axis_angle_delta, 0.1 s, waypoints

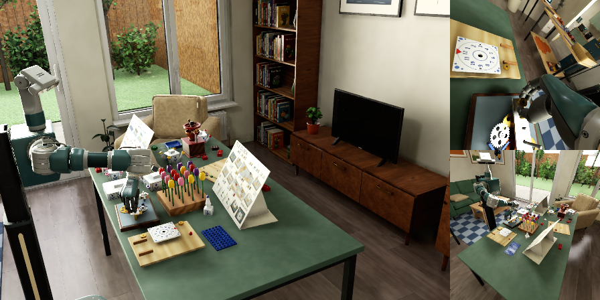R 379 -67 845, 0 0 -100, -61 -79 0, 15, tips 15 31 124, 24 62 125, 6 62 125, -10 43 56, -22 42 51. Base. Camera 90 -1713 1787, 39 84 -38, 90 -43 -4

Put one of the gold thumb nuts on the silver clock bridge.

position: 0.0 0.0 -0.3; rotation: -0.08 0.00 -1.00 0.9; gripper: 0.1; thumb: 0.0 1.1 -0.3; index: -0.1 -0.4 -0.1; middle: 0.0 -0.4 -0.1; ring: 0.0 0.0 0.0; little: 0.1 -0.1 0.1
base: 0.0 -0.1 0.0
